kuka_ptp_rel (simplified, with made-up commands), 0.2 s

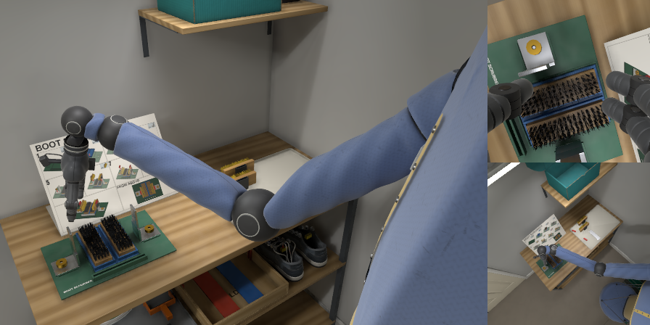R joints 43 -12 1 66 -31 -98 78, 1014 6 184, 20 13 -97, 74 -67 7, 73, tips 0 -48 177, 15 47 178, -15 47 178. Torso joints 926. Base. Camera 83 538 901, 48 -71 -52, -83 -56 1

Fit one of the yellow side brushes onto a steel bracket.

PTP_REL {A1 -2.46, A2 1.57, A3 -0.01, A4 4.87, A5 2.51, A6 2.67, A7 2.90}
GRIP(73.7)
